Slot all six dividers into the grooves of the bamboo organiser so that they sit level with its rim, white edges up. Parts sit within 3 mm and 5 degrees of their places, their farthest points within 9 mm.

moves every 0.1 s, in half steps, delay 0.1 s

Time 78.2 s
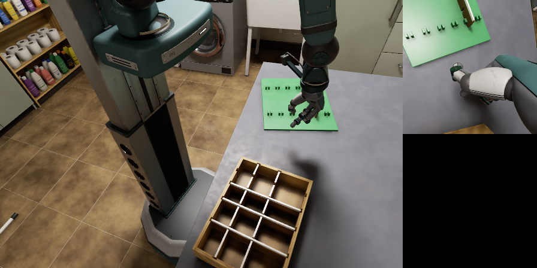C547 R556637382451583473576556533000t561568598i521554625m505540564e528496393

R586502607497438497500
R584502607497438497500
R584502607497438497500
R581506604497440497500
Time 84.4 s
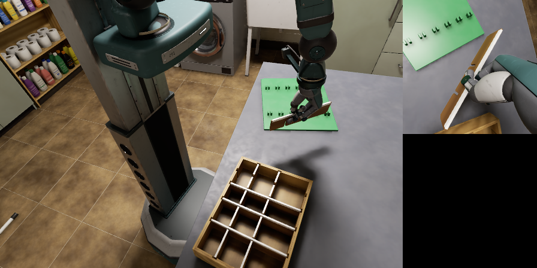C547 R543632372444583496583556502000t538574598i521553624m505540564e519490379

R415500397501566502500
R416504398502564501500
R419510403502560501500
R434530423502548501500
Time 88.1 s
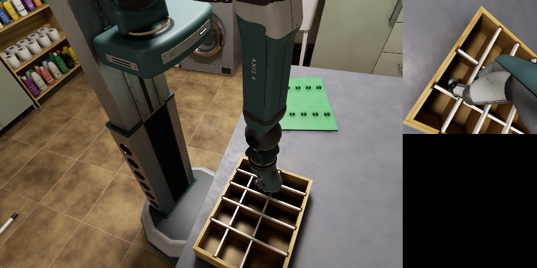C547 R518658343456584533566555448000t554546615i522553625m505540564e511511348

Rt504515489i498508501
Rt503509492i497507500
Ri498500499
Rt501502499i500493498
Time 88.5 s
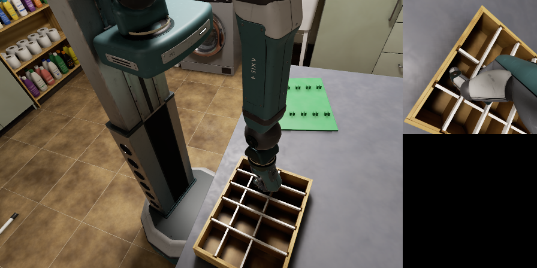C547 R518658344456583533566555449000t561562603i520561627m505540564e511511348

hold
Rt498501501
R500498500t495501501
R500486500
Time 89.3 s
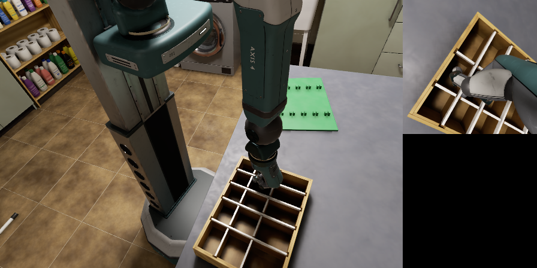C547 R518650343456583533566555448000t557564603i520554625m505540564e508501351

R500402500t498501501
R500402500t497501501
R500408500
R500430500
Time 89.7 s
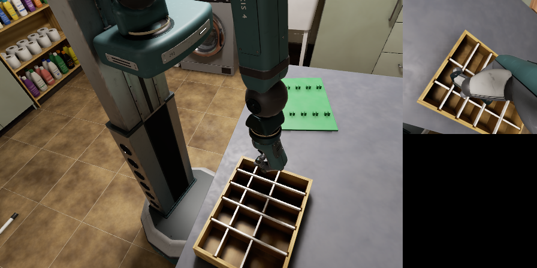C547 R518629344456584533566555448000t555564604i520553625m505540564e500484360

R500456500
R500480500
R501494498
hold
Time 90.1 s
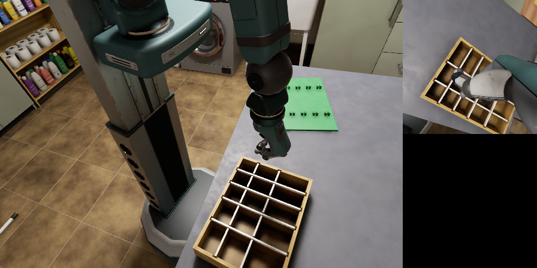C547 R518621344456583533566555448000t554565604i520553625m505540564e497480363

R500500500
hold
hold
Rt499500500
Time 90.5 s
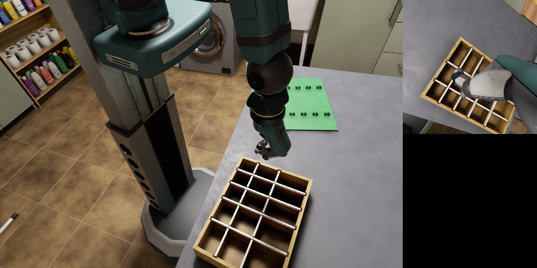C547 R518621344456583533566555449000t554565604i520553625m505540564e497480363

Rt499501499
hold
hold
hold
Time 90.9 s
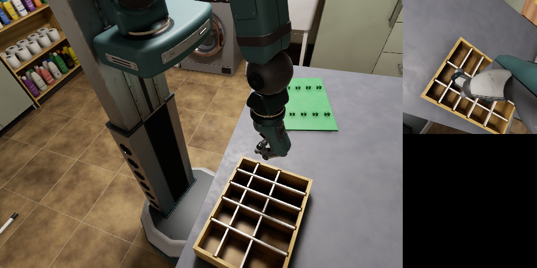C547 R518621344456583533566555449000t553566603i520553625m505540564e497480363

hold
hold
hold
hold
hold
hold
hold
hold
Rt500499501
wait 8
Rt500501499
done
